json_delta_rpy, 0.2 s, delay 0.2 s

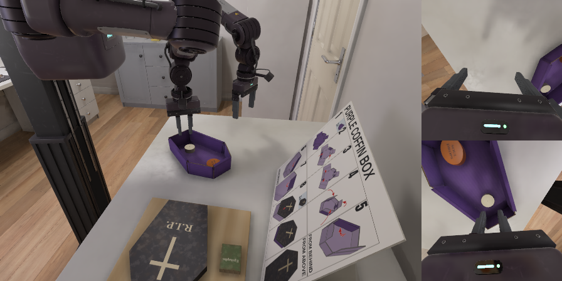R 313 17 879, 0 0 -100, -98 -18 0, 26. L 537 121 905, -1 0 -100, -62 -78 0, 110. Base. Camera 388 -748 1320, 2 84 -54, 100 -3 -2

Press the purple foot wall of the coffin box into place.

{"right": {"position": {"x": -7.7, "y": 9.1, "z": -1.2}, "rotation": {"roll": -0.1, "pitch": 0.0, "yaw": -20.0}}}
